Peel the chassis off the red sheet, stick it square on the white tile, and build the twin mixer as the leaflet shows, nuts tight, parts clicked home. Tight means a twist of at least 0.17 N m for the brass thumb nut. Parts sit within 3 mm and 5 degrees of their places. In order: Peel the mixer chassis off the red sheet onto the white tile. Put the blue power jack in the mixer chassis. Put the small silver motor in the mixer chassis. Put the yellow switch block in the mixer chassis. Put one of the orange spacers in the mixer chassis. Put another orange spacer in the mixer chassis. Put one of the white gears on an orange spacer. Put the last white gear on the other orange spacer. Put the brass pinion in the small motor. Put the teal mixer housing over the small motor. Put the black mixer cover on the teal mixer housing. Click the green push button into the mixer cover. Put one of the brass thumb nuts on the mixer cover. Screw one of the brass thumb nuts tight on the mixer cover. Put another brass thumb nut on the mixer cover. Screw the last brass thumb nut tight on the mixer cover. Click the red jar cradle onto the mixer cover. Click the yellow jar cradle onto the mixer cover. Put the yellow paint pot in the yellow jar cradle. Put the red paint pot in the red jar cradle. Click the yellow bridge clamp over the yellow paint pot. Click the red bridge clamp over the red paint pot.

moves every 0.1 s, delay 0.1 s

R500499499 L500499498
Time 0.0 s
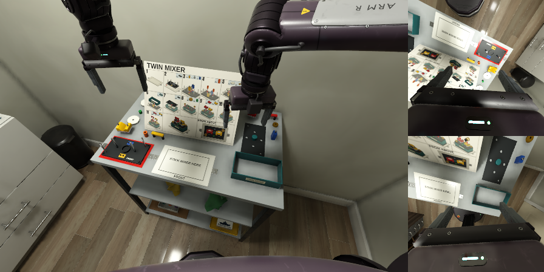C551 R532601343500600500600500507110e587514295 L443578356500600500400500493110e419503283 E496551

R500497499 L500497498
R500490499e498492502 L500490498e504493503
R500481498e498483502 L500482498e503484503
R500476498e497478502 L500476498e504480503
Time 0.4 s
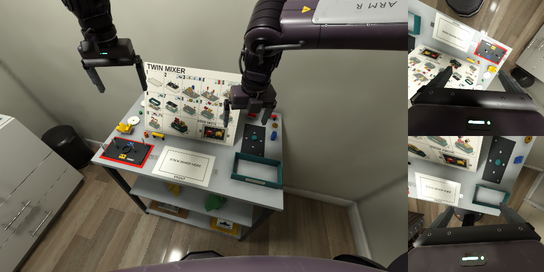C551 R532601343500600500600500507110e587515295 L443577356500600500400500493110e420504283 E496551

R500475498e497479501 L500475498e505480503
R500476499e497480502 L500477499e505481503
R500481499e497481503 L500481499e503482504
R500488499e497485504 L500488499e501486504
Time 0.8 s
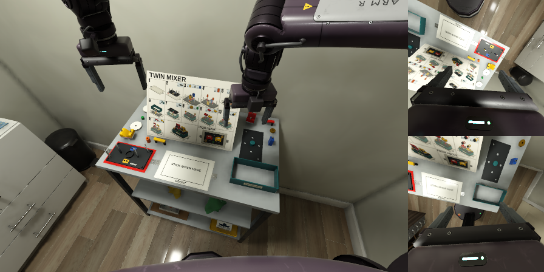C551 R532599343500600500600500507110e587514295 L443576356500600500400500493110e420504283 E496551

hold
hold
hold
hold
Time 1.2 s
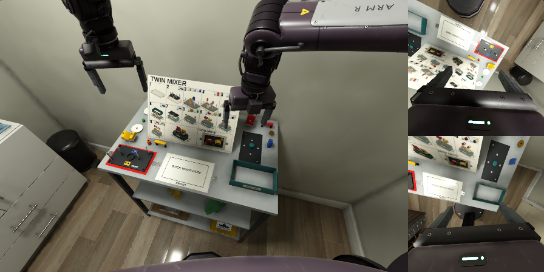C551 R532601343500600500600500507110e587514295 L443578356500600500400500493110e419503283 E496551

hold
R500499498 B501502499
B505508493
B512519483
B519530473
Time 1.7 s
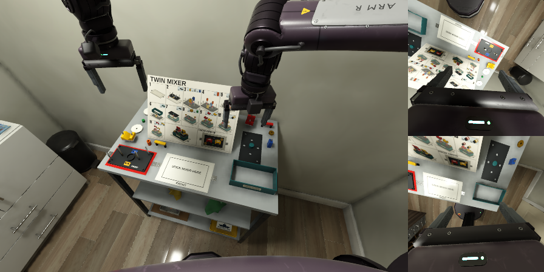C551 R532601343500600500600500507110e586514296 L443578356500600500400500493110e418503284 E496551

B525539465
B529545459
B532550455
B534552453
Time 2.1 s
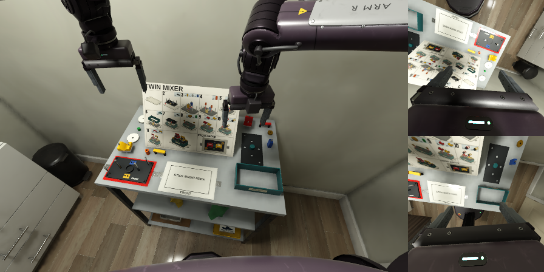C551 R531601344500600500600500507110e586514296 L442578357500600500400500493110e419503284 E496551

B534551453
B531548456
B528543460
B523536467
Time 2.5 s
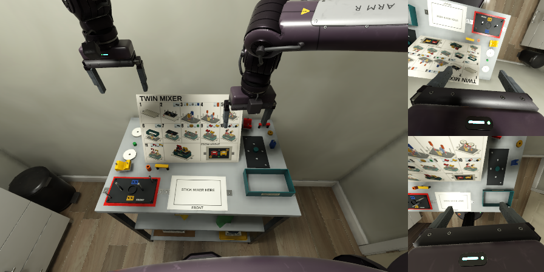C551 R532601343500600500600500507110e587514295 L443578356500600500400500493110e420503283 E496551

B518528475
B511518484
hold
hold
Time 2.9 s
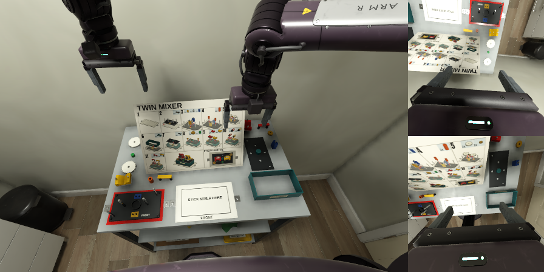C551 R533601343500600500600500507110e589514294 L443578355500600500400500493110e421503282 E496551

hold
hold
hold
hold
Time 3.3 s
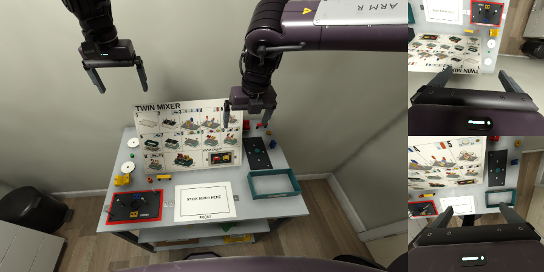C551 R532601343500600500600500507110e586514296 L443577356500600500400500493110e418503283 E496551

hold
hold
hold
hold
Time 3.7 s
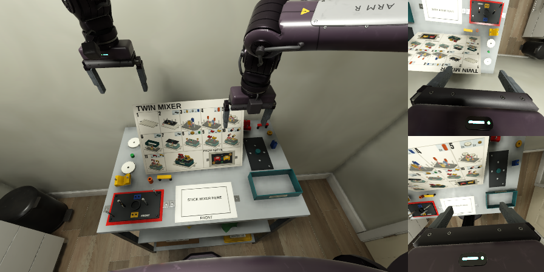C551 R532601343500600500600500507110e587514295 L443578356500600500400500493110e420503283 E496551

L500506493500504500500
L499515488500509500500
L497522484500513500500
L496525480500516500500
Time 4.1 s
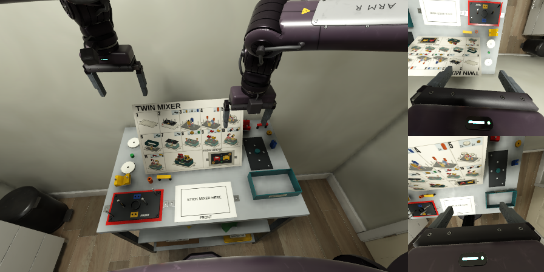C551 R532601343500600500600500507110e587514295 L442581354500600500400500500110e416504282 E496551

L497527478500517500500
L498527478500517500500
L498527478500517500500e486506495
L498527478500517500500e484510496
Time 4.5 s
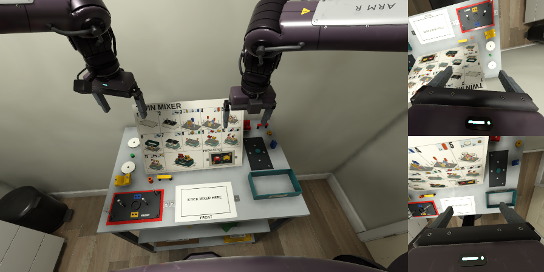C551 R532601343500600500600500507110e587514295 L442593345500600500403500525110e407507279 E496551

L498527478500518500500e482516499
L497528479500518500500
L497528479500517500500e484518499
L498527478500517500500e484520499
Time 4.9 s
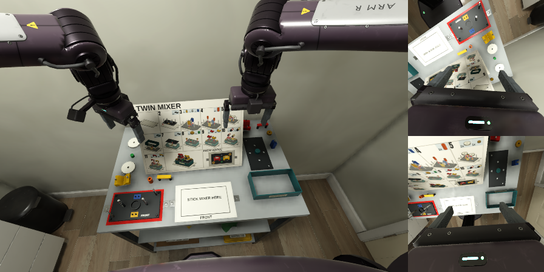C551 R532601343500600500600500507110e587514295 L440606336500600500414500550110e399512277 E496551

L498527478500517500500e483522499
L498527478500517500500e486519499
L498528478500517500500e489517499
L498527479500517500500e489520499
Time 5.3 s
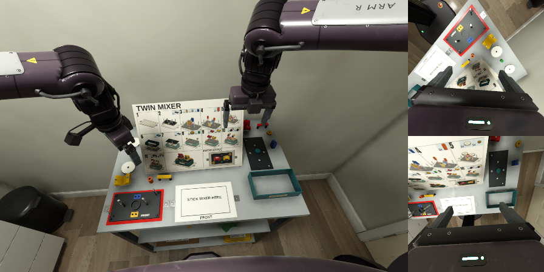C551 R532601343500600500600500507110e587514295 L439618327500600500430500571110e392521276 E496551

L497527479500517500500e490519499
L498527478500517500500e491520499
L498527478500517500500e490522498
L498527479500517500500e491523498
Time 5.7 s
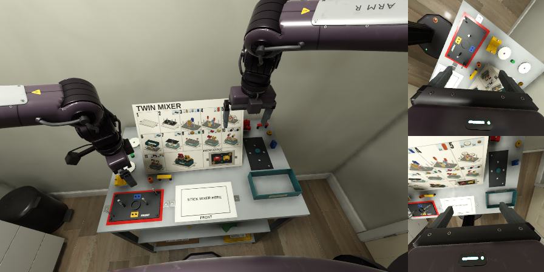C551 R532601343500600500600500507110e587514295 L438631318500600500451500587110e387529275 E496551

L498527479500518500500e490525496
L498527479500517500500e492526496
L498524480500515500500e494521496
L498520483500513500500e495517496
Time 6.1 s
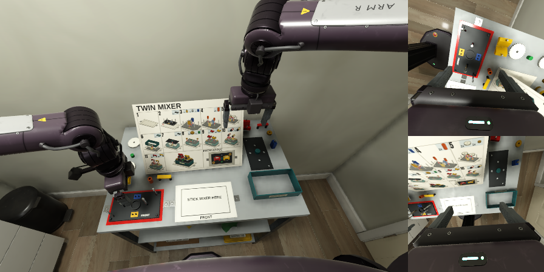C551 R532601343500600500600500507110e587514295 L437643309500600500476500597110e382540272 E496551

L499515487501510500500e497513497
L500511491501507500500e498510498
L500505495e499506499
hold
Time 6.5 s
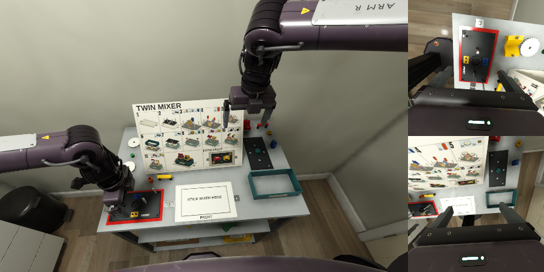C551 R532601343500600500600500507110e587514296 L436651303500600501492499600110e380546270 E496551

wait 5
L501499499
hold
hold
L501510499
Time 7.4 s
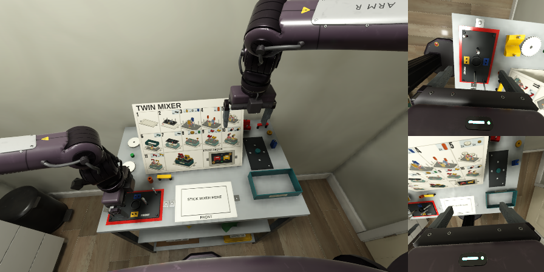C551 R532601343500600500600500507110e587514295 L436651303500600501492499600110e380546270 E496551

L500521499499501500500
L500528500
L500531500
L500528499e504519505
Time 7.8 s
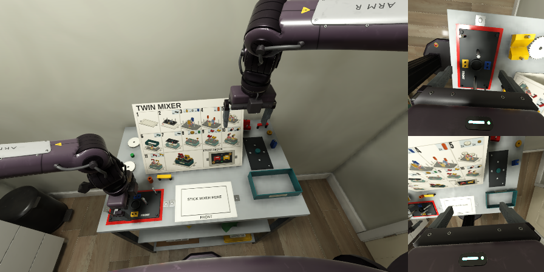C551 R532601343500600500600500507110e587514295 L436661303500600499493501600110e381550273 E496551

L501523499e503518503
L500517499
L500511499
L501505499
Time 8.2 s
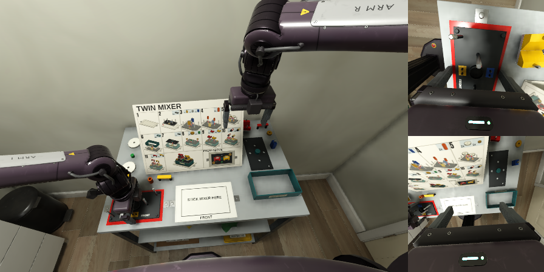C551 R532602343500600500600500507110e587514296 L436671303500600499493501600110e383557274 E496551

hold
hold
L500499499501500500460
L500499499501500500460
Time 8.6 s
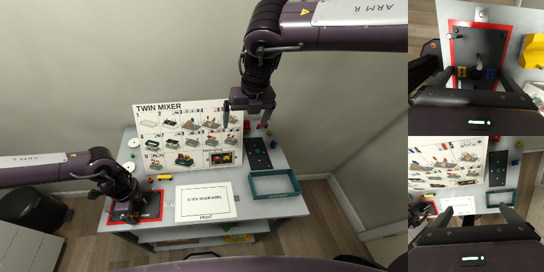C551 R532602343500600500600500507110e587514296 L436672303500600500493500600110e383558275 E496551

L500499499500500501460
hold
L501499499500500500460
L501499498500500500490
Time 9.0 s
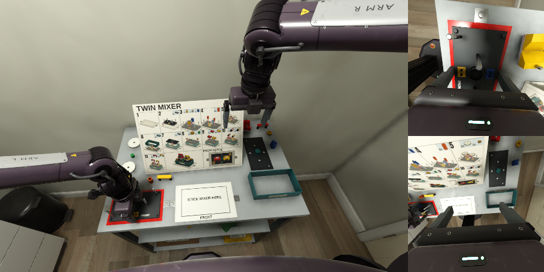C551 R532602343500600500600500507110e587514295 L436672303499600500493500600099e383558275 E496551

L501499498500500500490
L501499498500500500490
hold
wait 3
L501498498503500500500
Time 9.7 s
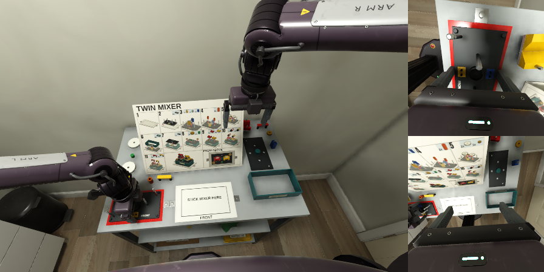C551 R532601343500600500600500507110e587514295 L436672303499600500493500600099e383558274 E496551

L501496499506500500500
L501494499509500500500
L500493499510500501500
L500490499506500501500
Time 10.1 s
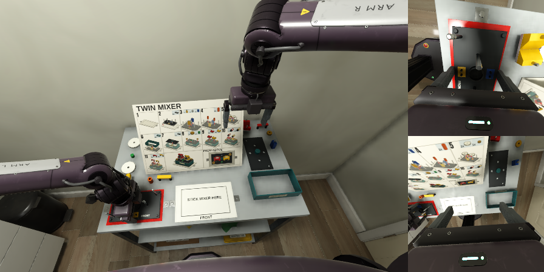C551 R532601343500600500600500507110e587514295 L436670303499599510493490599099e381558271 E496551

L500488499502500500500
L500491499
R501500499
hold
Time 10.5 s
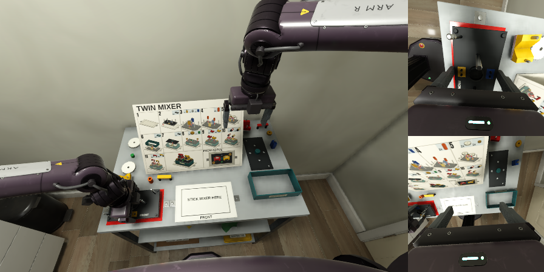C551 R532602343500600500600500507110e587514296 L436667303499599514493486599099e379556268 E496551

hold
L507490500
L515482500499500500500
L530486502498500500500e518497528
L542495502497500500500e530502540
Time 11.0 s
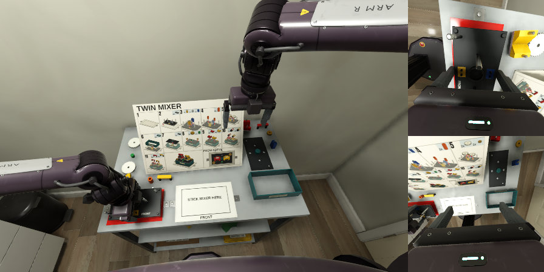C551 R532602343500600500600500507110e587514296 L439663303499599513493487599099e380555270 E496551

L548499504497500500500e537506542
L550500503497500500500e541508539
L550499502498500500500e543510534
L549499502498500500500e544508530
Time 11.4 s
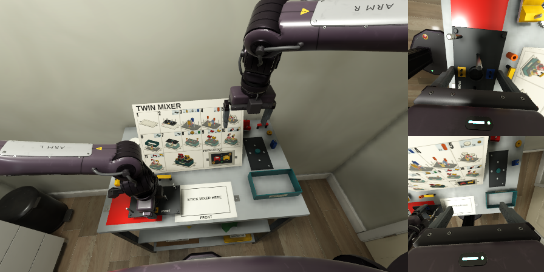C551 R532601343500600500600500507110e587514295 L458662305499600509493491599099e395557287 E496551

L548500502497500500500
L548499503497500499500
L549499503497500499500
L547500503
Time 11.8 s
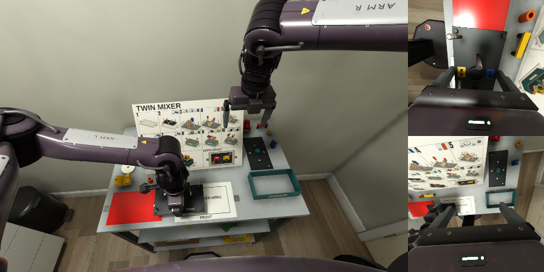C551 R532601343500600500600500507110e587514295 L480662306499600504493496600099e414561299 E496551

L541503503498500500500
L534506502e535506506
L519510500
L507512499500501499500
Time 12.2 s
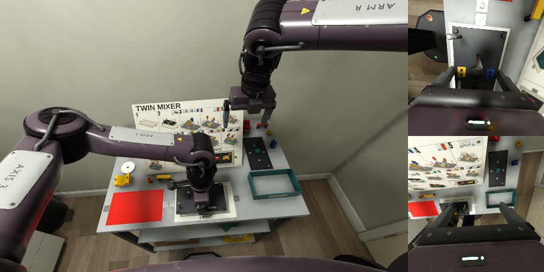C551 R532601343500600500600500507110e586514295 L498664307499600501493499600099e432565303 E496551

L501508499
L499502499500500500500
hold
L499498499
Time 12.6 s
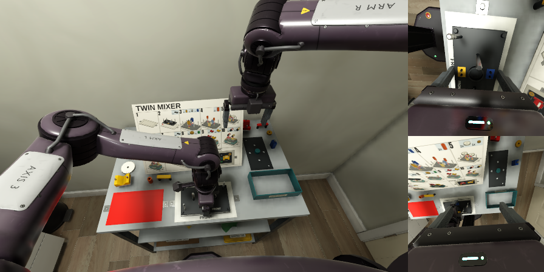C551 R532601343500600500600500507110e587514295 L501668308499600501494499600099e435567303 E496551

hold
hold
hold
hold
hold
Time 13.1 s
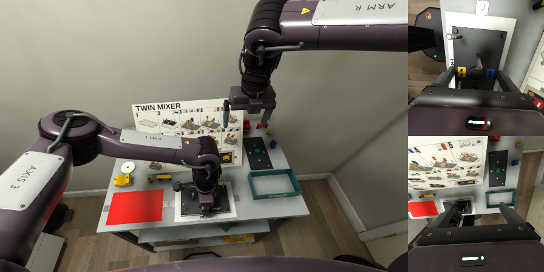C551 R532601343500600500600500507110e587514295 L501667308499600501494499600099e435567303 E496551

L499504500
L499509500
L499510499
L499508499500499500500
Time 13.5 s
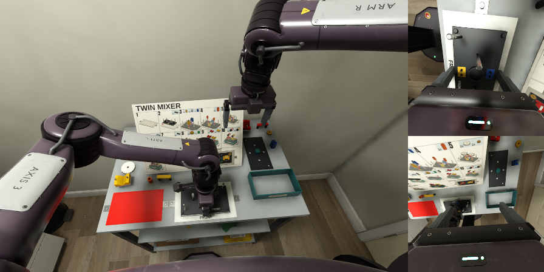C551 R532601343500600500600500507110e587514295 L501670308499600500494499600099e435568302 E496551

hold
hold
L499503499500500500500
hold
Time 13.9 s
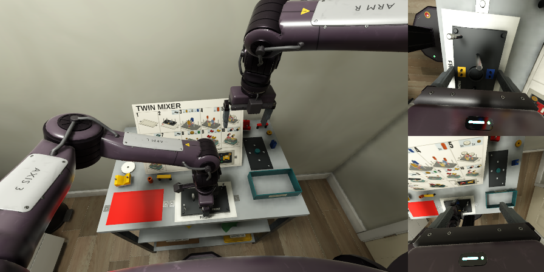C551 R532601343500600500600500507110e587514296 L501671308499600500493500600099e436569303 E496551

hold
L499502499
L499501499500500500511
hold
L499500499
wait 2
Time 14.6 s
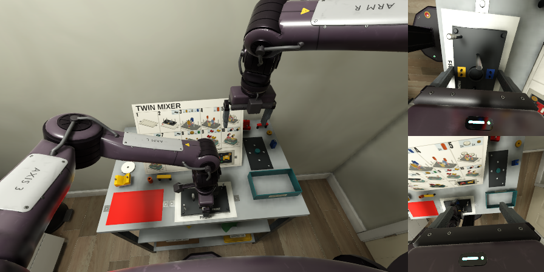C551 R532601343500600500600500507110e586514295 L501671308499600500493500600109e435569302 E496551

L499500498
hold
hold
hold
hold
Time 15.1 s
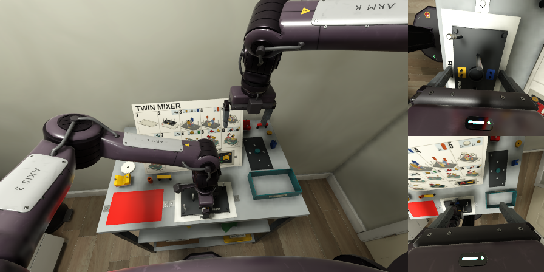C551 R532601343500600500600500507110e587514295 L501671308499600500493500600110e435569302 E496551

hold
L498499499
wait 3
R508509504500499500460 L498487499
R518519509500498500460 L495475498
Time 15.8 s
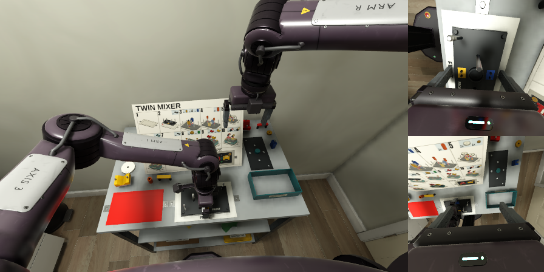C551 R532601343500600500600500507110e587514295 L500671308499600500493500600110e435569302 E496551

R526528514500497500460 L482471497
R531533517500496500500 L467473494e466479497
R533535518501496500460 L458476492
R533535518501496500460e509525506 L454478491
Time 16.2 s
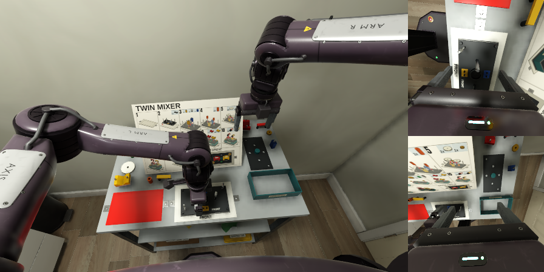C551 R543613349500600499599500512091e590520297 L492660307499600501493499600110e425562302 E496551

R533535517501496500460e508531508 L454480491
R533536518501496500467e506531508 L454480492e458478482
R534536518501497500500e502530508 L454480492e460473477
R534535518501497500500e499530508 L455480491499500500500e460478472
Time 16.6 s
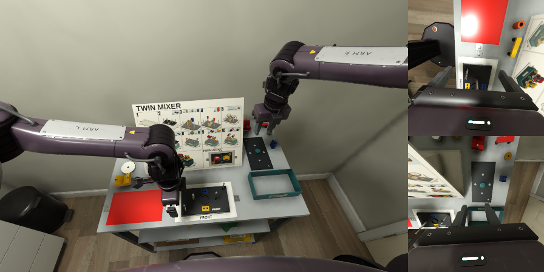C551 R558630358499600500598501518034e595532299 L472651304499600501493499600110e406553295 E496551

R534535518501496500500e496531508 L454480491e460485467
R533535518501496499500e492530509 L454480491e462488463
R530532517501496500500e488530510 L454480491e464489458
R526528515501497500500e486526509 L454480491
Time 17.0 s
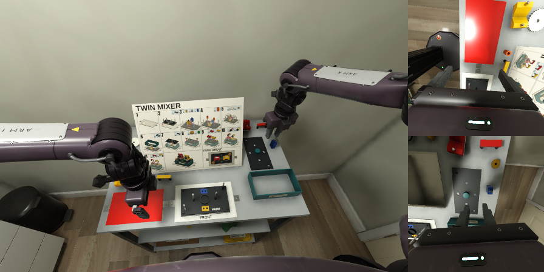C551 R574646367500600500597500523030e595544301 L452641300500600500493500600110e387545280 E496551

R520521510500498500500 L454480491
R513513506501498500500 L455480491
R506505502 L459482492500500500500
L465485493
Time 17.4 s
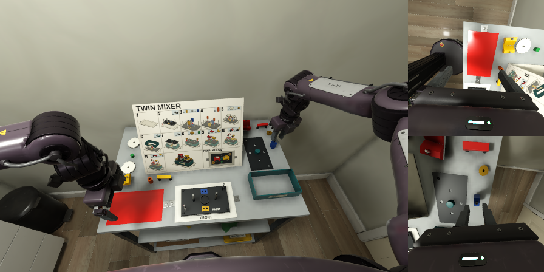C551 R583656372499600500596501527030e591553304 L432633297500600500493500600110e374544258 E496551

R500499499 L474489495
L483492497
L492496499
hold
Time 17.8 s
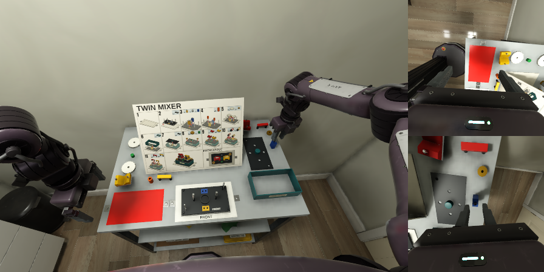C551 R584656373499600501596500527030e591553305 L420628296500600500493500600110e370546245 E496551

hold
hold
L500499498
hold
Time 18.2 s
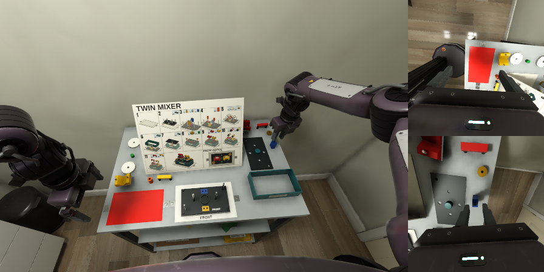C551 R584656373499600501596500527030e590553304 L420628296500600500493500600110e370546244 E496551

R500499498
R500499497
hold
hold
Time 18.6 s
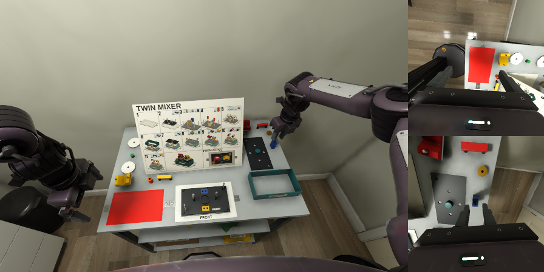C551 R584656372499600501596500527030e591553304 L420628295500600500493500600110e370546244 E496551

hold
R499499498499503500500
R499500499499507500500
R499503500500509500500
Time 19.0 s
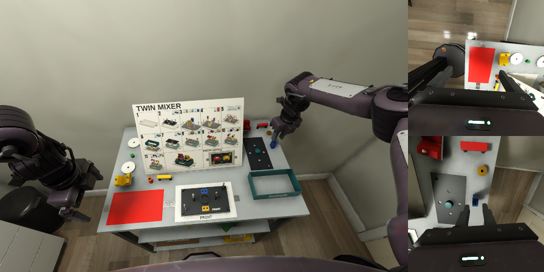C551 R583656372499600500597501525030e590553304 L420628296500600500493500600110e369546244 E496551

R499507499500510500500
R499513499
R500518498500502499500
R500516498
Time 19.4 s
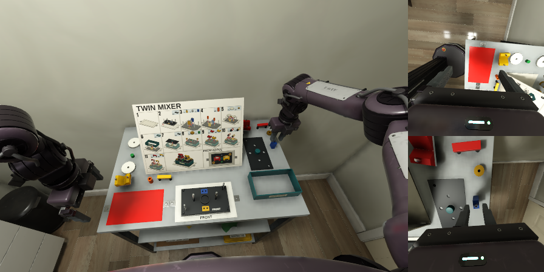C551 R583660373499600500599501513030e589557305 L420628296500600500493500600110e370546244 E496551

R500511498
hold
hold
R501499499501500501470
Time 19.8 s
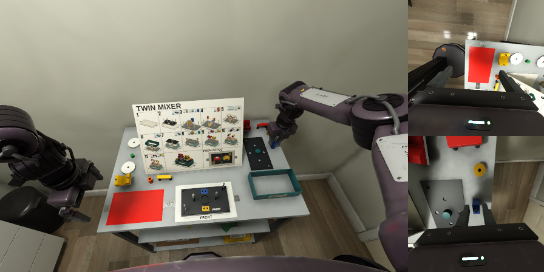C551 R583665372500600499599500513030e586560306 L420628295500600500493500600110e370546244 E496551

hold
R500499498500500500500
hold
hold
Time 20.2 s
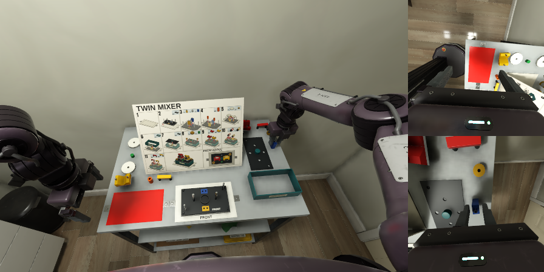C551 R583665372499600500599501513030e587560306 L420628295500600500493500600110e369546244 E496551

hold
hold
hold
R500486498
R499472497500499500500
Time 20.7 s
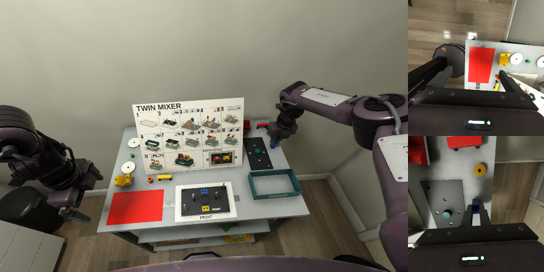C551 R583665372500600500599500513015e587560306 L420628295500600500493500600110e370546244 E496551

R490467491500495500500
R480470484500489500500
R472480479500485500500e509481495
R467490475499483500500
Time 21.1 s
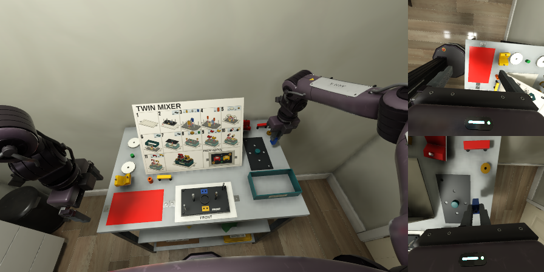C551 R578653369500600501598500521015e594551302 L420628295500600500493500600110e369546244 E496551

R466494474499482500500
R465494475500481500500
R465494475500481500500
R466495474500482501500
